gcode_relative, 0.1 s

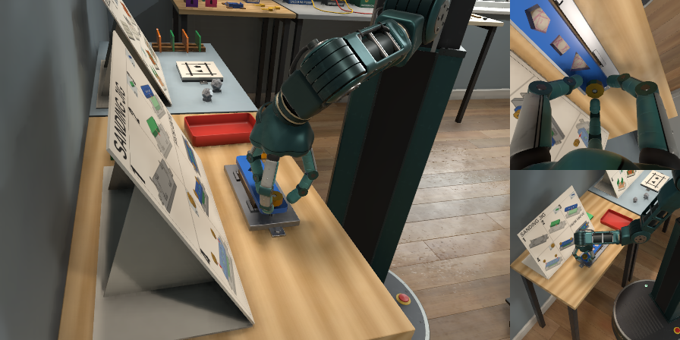R 390 -230 54, 1 0 -100, 62 79 1, 44, tips 0 -31 152, 26 15 152, -26 15 153. Base. Camera 949 -176 432, -85 -14 -51, -21 97 9

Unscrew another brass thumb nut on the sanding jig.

G91 G1 X0.3 Y0.2 Z-0.2 A-0.1 B0.0 C-11.7 S43.7
